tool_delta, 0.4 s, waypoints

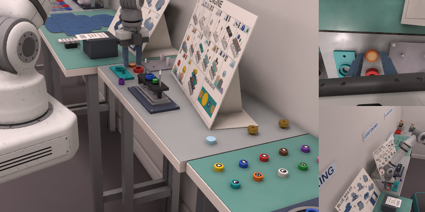R -87 463 1357, 0 100 0, 86 0 51, 39. Base. Camera 481, 1 42 91, 100 -2 0

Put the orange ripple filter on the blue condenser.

R500500502500500500482 B500500500
